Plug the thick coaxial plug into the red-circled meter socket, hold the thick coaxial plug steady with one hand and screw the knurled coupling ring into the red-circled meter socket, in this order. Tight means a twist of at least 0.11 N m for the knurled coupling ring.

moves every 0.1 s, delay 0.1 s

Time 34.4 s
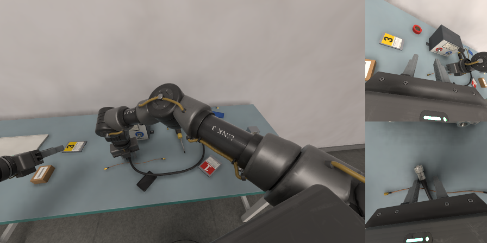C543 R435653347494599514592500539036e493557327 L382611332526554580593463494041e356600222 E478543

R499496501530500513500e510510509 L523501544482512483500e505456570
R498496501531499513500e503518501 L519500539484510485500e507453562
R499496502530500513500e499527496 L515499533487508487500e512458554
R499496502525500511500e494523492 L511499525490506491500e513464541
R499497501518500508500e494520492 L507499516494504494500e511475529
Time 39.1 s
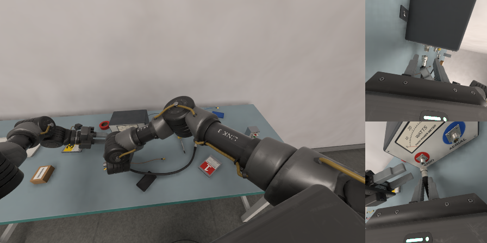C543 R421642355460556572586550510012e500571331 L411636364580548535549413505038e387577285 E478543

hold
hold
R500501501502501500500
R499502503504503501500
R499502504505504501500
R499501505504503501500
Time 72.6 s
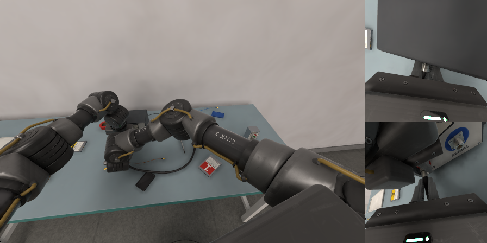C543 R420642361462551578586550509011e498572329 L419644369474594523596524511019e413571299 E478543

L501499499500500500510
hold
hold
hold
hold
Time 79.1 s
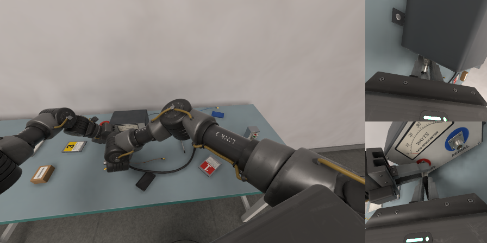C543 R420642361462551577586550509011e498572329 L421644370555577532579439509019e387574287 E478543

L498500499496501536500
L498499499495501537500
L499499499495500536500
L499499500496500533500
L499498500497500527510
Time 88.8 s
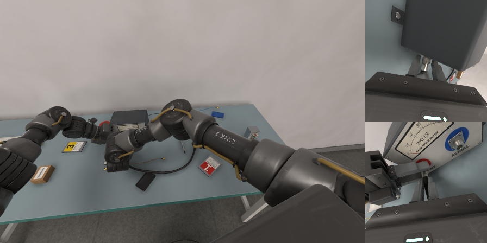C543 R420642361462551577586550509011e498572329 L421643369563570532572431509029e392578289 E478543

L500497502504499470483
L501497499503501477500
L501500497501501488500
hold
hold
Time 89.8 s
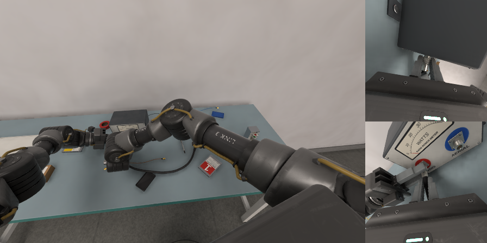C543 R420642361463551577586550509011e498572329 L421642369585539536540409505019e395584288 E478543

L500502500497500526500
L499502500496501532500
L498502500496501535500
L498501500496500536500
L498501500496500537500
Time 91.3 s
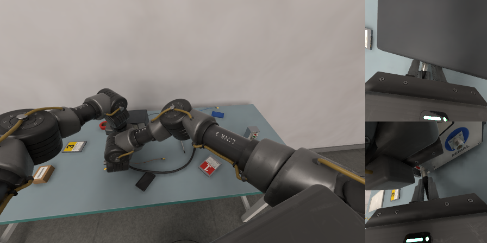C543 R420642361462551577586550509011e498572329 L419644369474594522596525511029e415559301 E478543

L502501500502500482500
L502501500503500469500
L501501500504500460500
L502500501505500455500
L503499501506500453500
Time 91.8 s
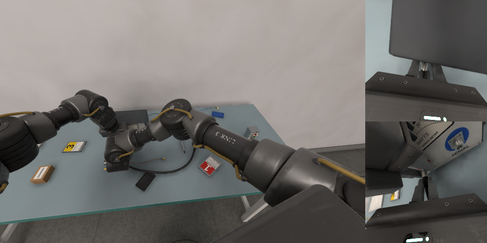C543 R420642361462551577586550509011e498572329 L420644369506596526599491511029e398562295 E478543

L503498501506500453500
L503498501506499453500
L502498501505499455500
L502498502505499458500
L502498501505500469483
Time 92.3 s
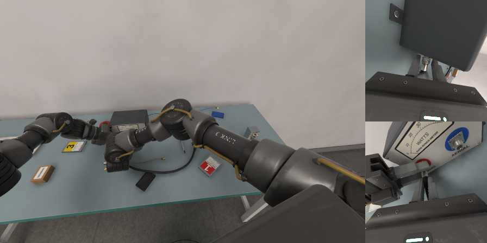C543 R420642361463551578586550509011e498572329 L421643369570563533564424509029e387577286 E478543

L501499500503500483500
hold
hold
L500500500
hold
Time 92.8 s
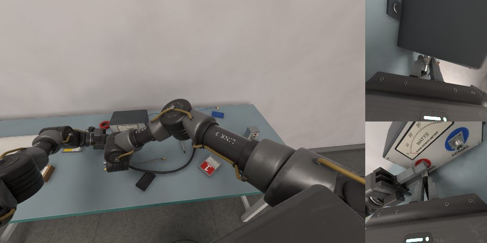C543 R420642361463551577586550509011e498572329 L422642369584540536541409505019e395584288 E478543

hold
L500500500500500500490
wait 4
L500501500499500505500
L500501500499500510500
L499502500498500515500
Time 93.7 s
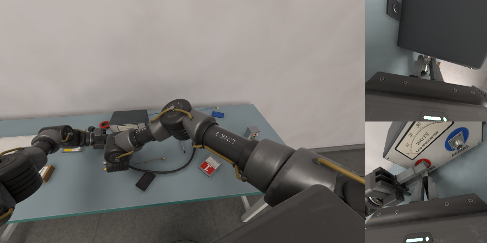C543 R420642361463551577586550509011e498572329 L422643369584541536542409505019e394584288 E478543

L499502500498501516500
L499501500497501517500
L499501500498500517500
L499501500498500517500
L498500500498500517500
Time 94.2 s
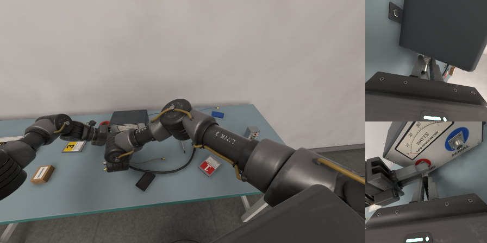C543 R420642361462551577586550509011e498572329 L421643369567566534567427508019e387578286 E478543

L498500500498500518500
L499500500498500518500
L499501500498500517500
L499501501497500517500
L499501500498500518500
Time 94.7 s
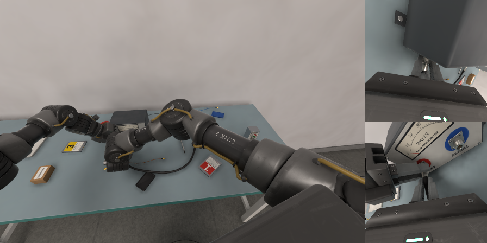C543 R420642361462551577586550509011e498572329 L421643369547582532584447510019e386572287 E478543

L499501500498500518500
L500501500498500517500
L500501500497500517500
L500501500497500518500
L499500501497500518500
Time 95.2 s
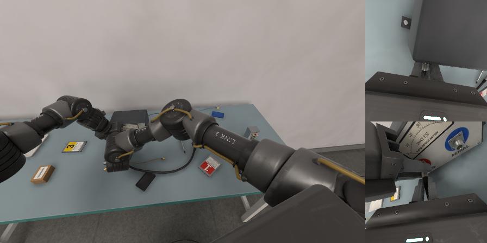C543 R420642361462551577586550509011e498572329 L420644369518594528597478511019e392566291 E478543

L499500501498500517500
L499500501498500517500
L499500501498500517500
L499500500498500517500
L500500501498500516500
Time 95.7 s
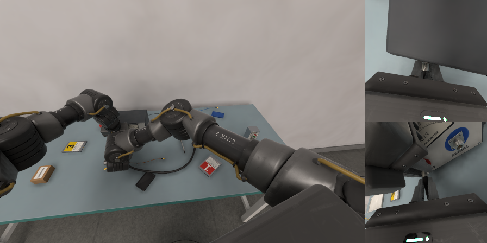C543 R420642362462551577586550509011e498572329 L419644369489596524599508512019e404562298 E478543

L500500501498500514500
L500500501499500509500
hold
hold
L501500501500500500510
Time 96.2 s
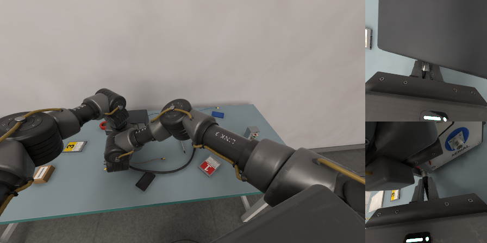C543 R420642361463551577586550509011e498572329 L419644369474594523596524511019e414561301 E478543

hold
hold
hold
hold
hold
L500501500500500498500
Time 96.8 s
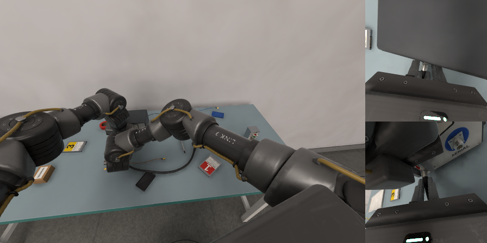C543 R420642361462551577586550509011e498572329 L419643369474594523596524511029e414561301 E478543

L501502500501500486500
L502502500503500472500
L500500500504500463500
L501499500505500460500
L502499501505500460500
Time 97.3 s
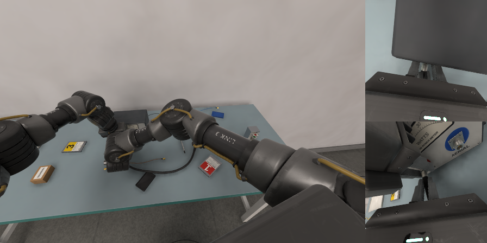C543 R420642361462551577586550509011e498572329 L420644369502597525599495512029e399563296 E478543

L503499501505500463471
L501498501503500475500
L500499501
hold
hold
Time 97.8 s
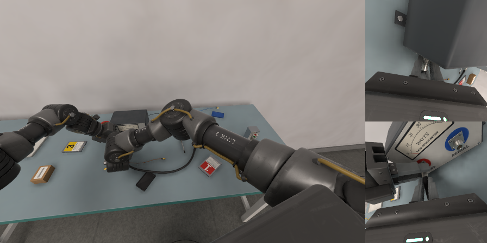C543 R420642361463551578586550509011e499572329 L421643369547583531585448510020e387572288 E478543

hold
hold
L500500501500500504500
L500500501499500508500
L499501501499500512500
L499501501499500513500
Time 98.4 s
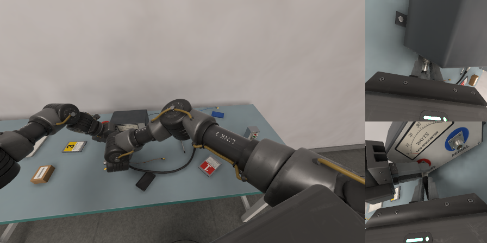C543 R420642362463551577586550509011e498572329 L421643369544584531587451510019e387571288 E478543

L500501501499500514500
L500501500498500514500
L499501500498500514500
L499500500498500514500
L500500500498500513500
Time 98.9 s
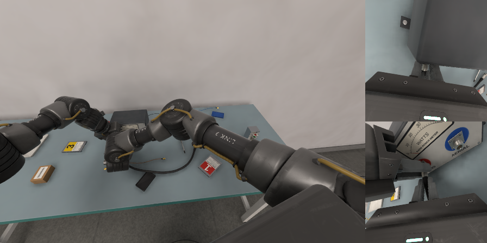C543 R420642361463551577586550509011e498572329 L420644369522593528596474511019e392566291 E478543

L500500501498500511510
L500500501499500507500
hold
hold
L500501500500500500471
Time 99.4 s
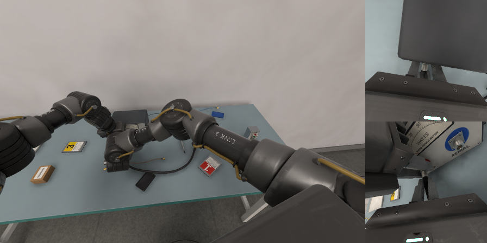C543 R420642361462551577586550509011e498572329 L420643369507596526599489511029e397564295 E478543

hold
hold
hold
hold
L500501500500500503500
L500501500499500506500
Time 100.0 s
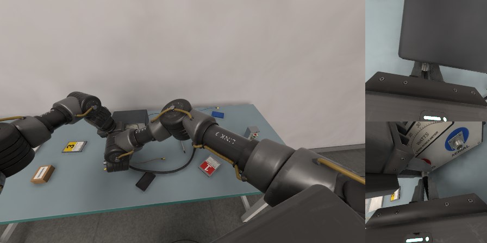C543 R420642361463551577586550509011e498572329 L420644369507596527599489511019e397564295 E478543

L500500500499500509500
L500500500498500511500
L500500500498500511500
L500500500498500511500
L500500500499500511500
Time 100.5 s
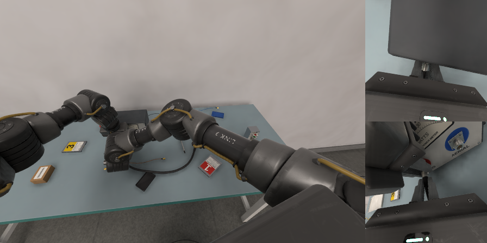C543 R420642361462551577586550509011e498572329 L419644369493597525599504511019e404562297 E478543

L500500500499500511500
L500500500499500511500
L500500500499500509500
L501500500499500506500
hold
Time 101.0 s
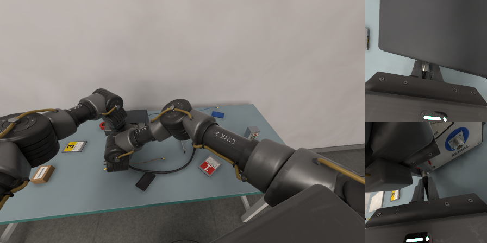C543 R420642361462551577586550509011e498572329 L419644369476594523597522511019e412561300 E478543

hold
L501500500500500500515
hold
hold
hold
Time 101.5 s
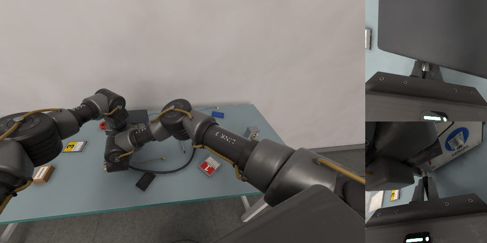C543 R420642361463551578586550509011e498572329 L419644369475594523597523511021e413561301 E478543

L500500501
hold
R501501503500501500523
hold
hold
hold
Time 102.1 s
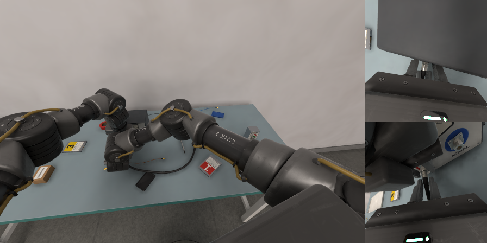C543 R420643362463551578586550509024e498572329 L419644369474594523597524511034e414561301 E478543

hold
hold
R500499498 L500499499500500500503
R501498497 L501496499
R503495494500500500504 L502491498500500500508
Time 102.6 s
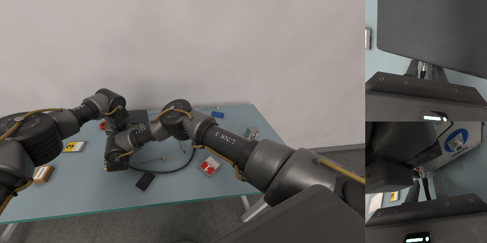C543 R420643362463551578586550509034e498572329 L419644369474594523597524511034e414561301 E478543

R507491488 L503483496501501499500
R510487482500499499516e504501502 L502476492503502496506e474478493
R515480476500496496500e508499506 L497470487507504492500e449475484
R518472474501494492510e506497506 L491467483511506487506
R521464474501490487500e498471504 L484465480515508481500
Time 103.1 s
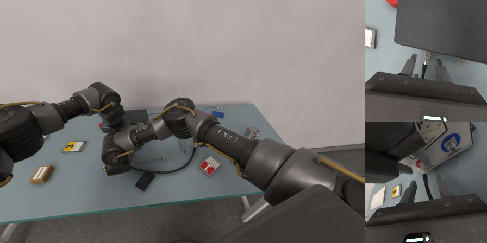C543 R424637355462552577587548510050e500572330 L420635366479594527598519509048e403553298 E478543

R524462476501487484500e489434499 L480466478518509477506
R526461481501487482500e489418497 L477465476520510475500
R527466485501489482500e494428494 L477463475521511474500
R521475489501492486500e500451495 L479464478520511477500
R515483493500494490500e501468496 L481469481518510480500
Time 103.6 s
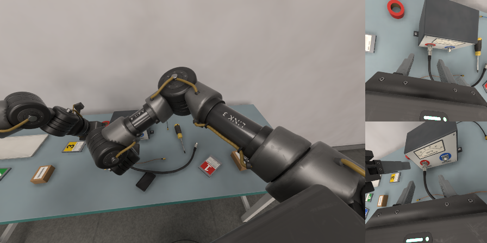C543 R435622345461559571592529527060e499546331 L412620357513585552599487497060e364555269 E478543

R509492497500497494500e500484497 L487478487513507485500
Re500491498 L490485491509505489500
L496492496
L498497498502501497500
L501499500
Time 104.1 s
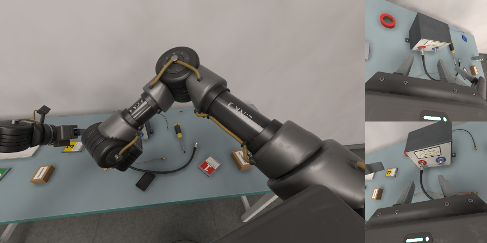C543 R440616343463563568592517534060e499537330 L405608349540564566591464479060e351560247 E478543

hold
hold
hold
hold
hold
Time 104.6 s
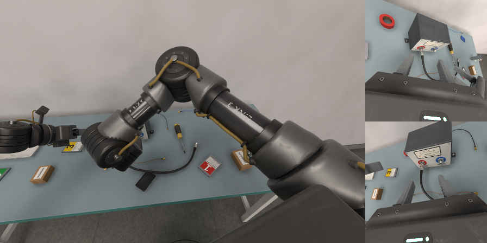C543 R439616343463563568592517534060e499537330 L405607349542562566590463478060e351561246 E478543

hold
hold
hold
hold
hold
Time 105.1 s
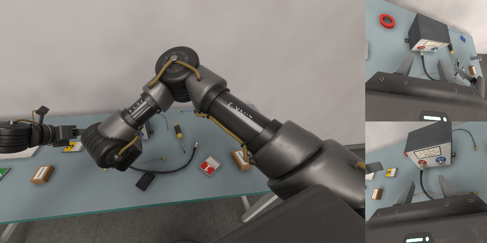C543 R439616343463563568593517534060e499537330 L404607349542562566590463478060e351561246 E478543

done
